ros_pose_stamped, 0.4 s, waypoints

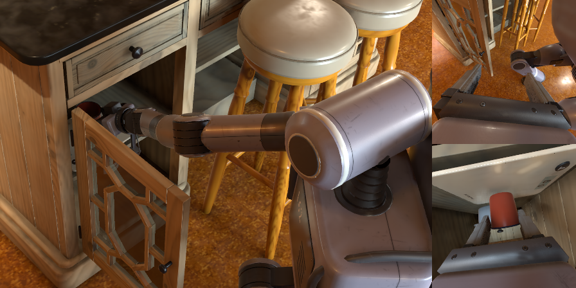R 588 -604 88, 66 -56 -51, 65 76 0, 60. L 289 70 219, -10 -84 -53, -98 17 -9, 94. Camera 392 810 1403, -7 -71 -70, -100 1 8
right_pose: {position: {x: 0.5881, y: -0.6043, z: 0.0879}, orientation: {x: 0.299, y: 0.815, z: -0.170, w: 0.467}}
right_gripper: {position: 0.0600}
left_pose: {position: {x: 0.2891, y: 0.0696, z: 0.2189}, orientation: {x: 0.545, y: -0.683, z: 0.343, w: 0.345}}
left_gripper: {position: 0.0940}

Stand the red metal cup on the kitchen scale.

right_pose: {position: {x: 0.5899, y: -0.6013, z: 0.0776}, orientation: {x: 0.296, y: 0.816, z: -0.168, w: 0.467}}
right_gripper: {position: 0.0940}
left_pose: {position: {x: 0.2891, y: 0.0697, z: 0.2189}, orientation: {x: 0.545, y: -0.683, z: 0.343, w: 0.344}}
